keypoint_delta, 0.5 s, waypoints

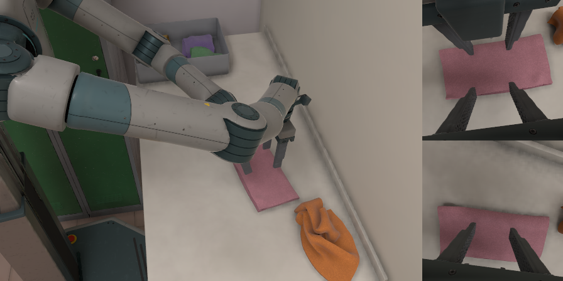R 177 962 833, -3 100 -1, 31 0 -95, 70. L 84 960 807, 26 96 9, 32 0 -95, 69. Base. Camera 1029, -1 73 68, 100 1 0

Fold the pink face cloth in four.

R499503503497500500502500501 L502502499501500501498501500 B500500500
